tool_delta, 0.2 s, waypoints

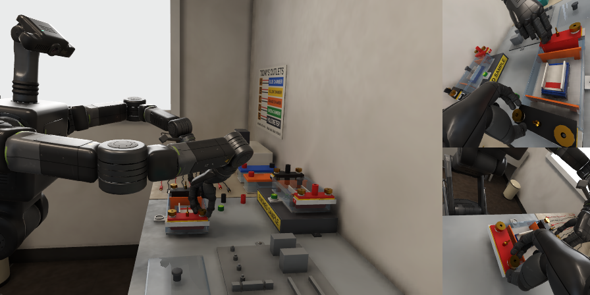R -44 362 892, 0 100 0, -73 0 68, 28, tips 15 25 124, 23 68 125, 6 69 125, -10 40 66, -22 39 59. L -76 362 1136, 0 100 0, -79 0 61, 33, tips 15 -23 124, 23 -71 125, 6 -71 125, -10 -40 66, -22 -40 59. Base. Camera 442, 0 19 98, 100 -3 0

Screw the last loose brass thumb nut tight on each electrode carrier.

R500501500500500500482t500511500i500495500m500490500r500500501l500500500 L500500500500500500501t500500500i500500500m500500500r500500500l500500500 B500500500
